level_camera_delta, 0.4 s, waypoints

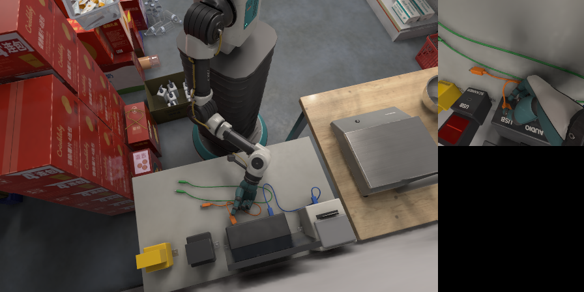R 29 950 107, -42 2 -91, 0 100 2, 9, tips 15 30 125, 15 64 126, 6 44 74, -10 40 66, -21 40 59. Base. Camera 1844, -2 93 37, 100 3 0

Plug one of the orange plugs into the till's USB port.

R499499500500500500491t500508500i501491500m500500499r500500499l499500499 B500500500
